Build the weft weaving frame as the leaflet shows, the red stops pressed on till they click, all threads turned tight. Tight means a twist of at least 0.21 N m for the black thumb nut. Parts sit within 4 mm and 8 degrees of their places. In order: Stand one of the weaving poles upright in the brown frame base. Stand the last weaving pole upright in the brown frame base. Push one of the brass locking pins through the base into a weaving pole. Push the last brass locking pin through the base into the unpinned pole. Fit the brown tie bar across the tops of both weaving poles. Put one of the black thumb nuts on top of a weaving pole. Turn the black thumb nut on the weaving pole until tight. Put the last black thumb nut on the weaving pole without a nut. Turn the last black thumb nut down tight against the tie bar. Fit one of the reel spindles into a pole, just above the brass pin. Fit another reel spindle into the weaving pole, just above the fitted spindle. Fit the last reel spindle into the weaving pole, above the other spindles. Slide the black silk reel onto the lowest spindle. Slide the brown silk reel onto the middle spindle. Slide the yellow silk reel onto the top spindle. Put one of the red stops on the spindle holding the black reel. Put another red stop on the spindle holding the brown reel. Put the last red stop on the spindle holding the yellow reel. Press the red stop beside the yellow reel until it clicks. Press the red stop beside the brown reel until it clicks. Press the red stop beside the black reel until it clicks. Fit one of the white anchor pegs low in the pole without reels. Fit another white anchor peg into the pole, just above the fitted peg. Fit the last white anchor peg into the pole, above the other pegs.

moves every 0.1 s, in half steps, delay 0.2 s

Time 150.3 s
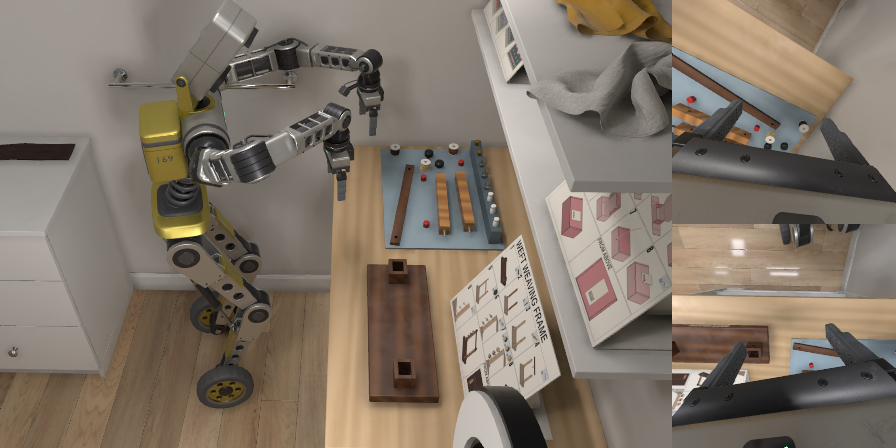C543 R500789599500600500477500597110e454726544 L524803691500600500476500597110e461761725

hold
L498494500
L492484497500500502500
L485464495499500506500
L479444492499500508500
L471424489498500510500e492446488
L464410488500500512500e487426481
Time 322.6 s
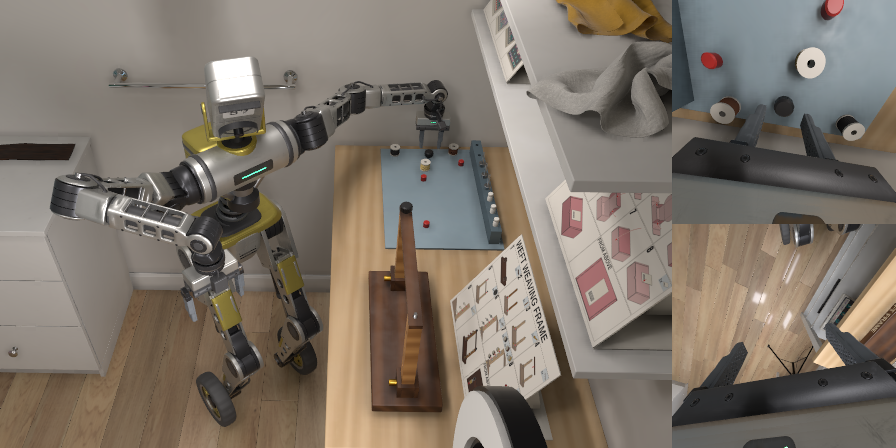C543 R434789493500600500578500562110e365725512 L580848720499600500400499503050e512786700

L500528498
L500518498
hold
L500502500
hold
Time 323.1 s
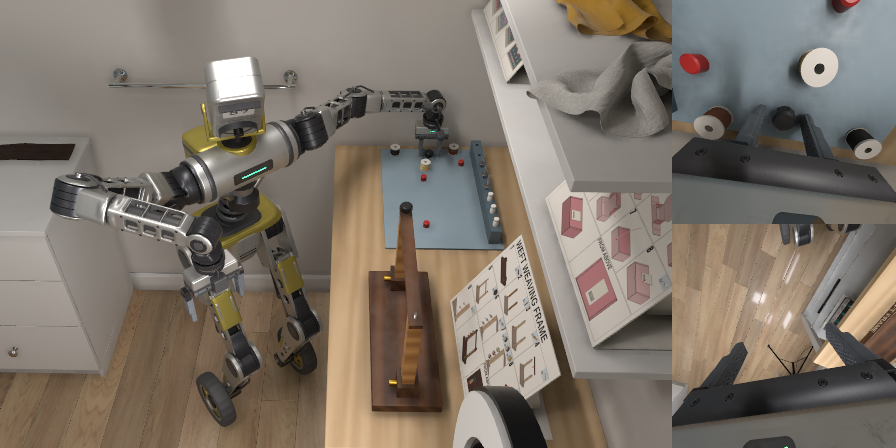C543 R434789493500600500578500562110e365725512 L580855720500600500400500503050e512788699

hold
L500500500500498500460
L500500500500498500460
L500500500500500500460
L500500500500500500490
L500500500500500500490
L500500500500500500490
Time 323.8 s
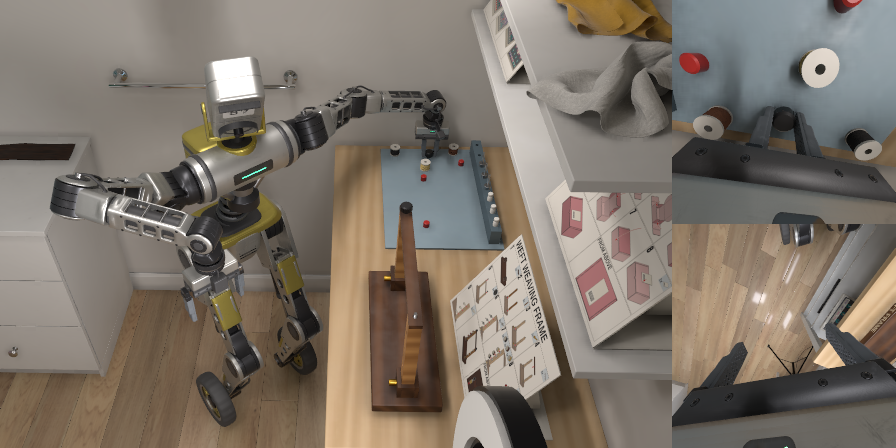C543 R434789493500600500578500562110e365725512 L580855720500600500400500502029e512788699

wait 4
L500492500
L500482500e496502501
L498468498
L499456496
L499450482
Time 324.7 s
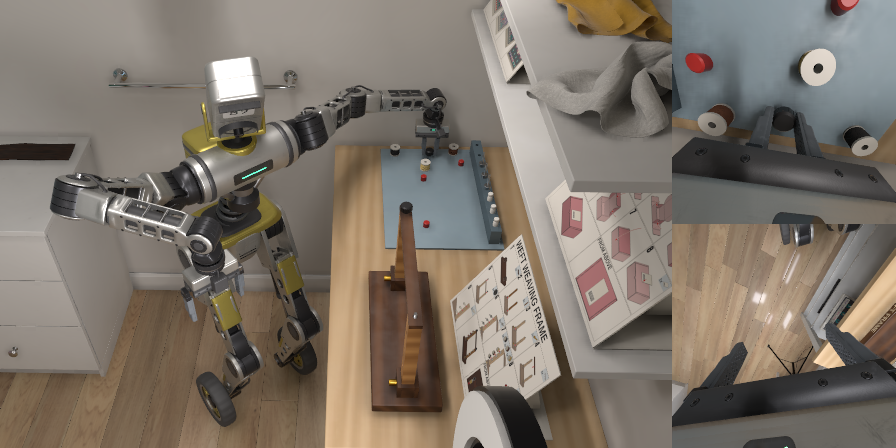C543 R434789493500600500578500562110e365725512 L580851720500600500400500502029e511788699

L500454464
L499466439498498500500
L498478418e487506504
L500488407498498500500e496512499
L505492399496500499500e505508497
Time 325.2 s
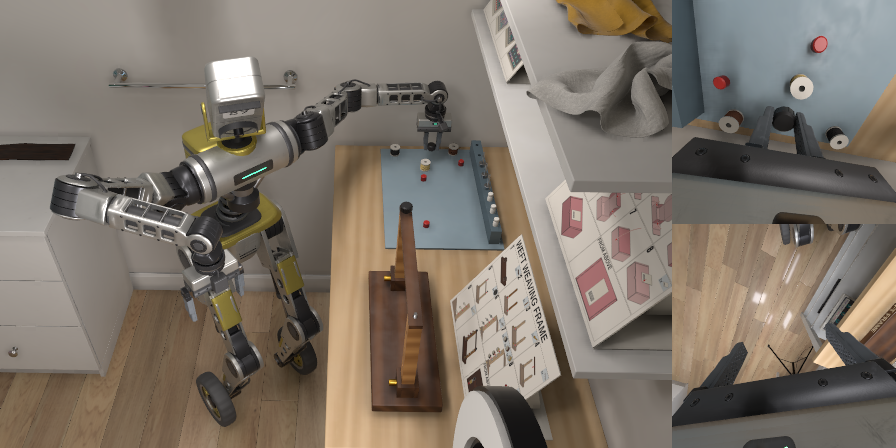C543 R434789493500600500578500562110e365725512 L580840707501600499400501501029e507785702

L508496398496504497500e513504494
L510498398498506498500e522502490
L510502398500504500500e529498487
L507506402e535496484
L503506413502500502500e533496483
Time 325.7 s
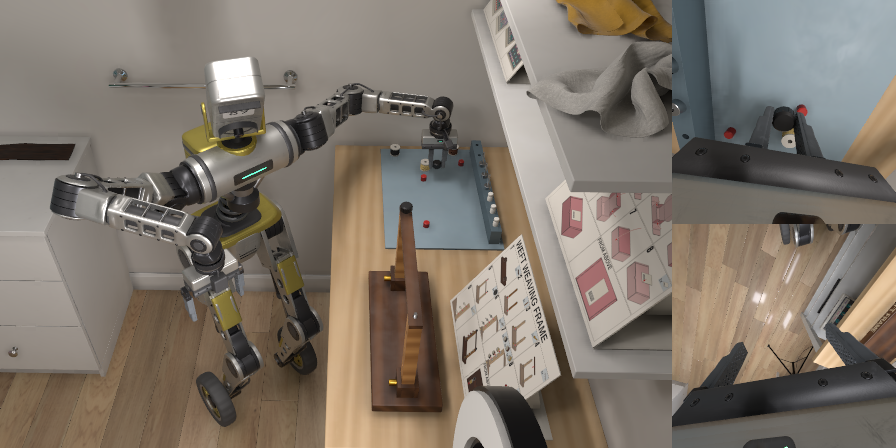C543 R434789493500600500578500562110e365725512 L582839679502600499400502504029e512786700

L501506427502498502500
L501506449
L499504469500498502500
hold
L501500496
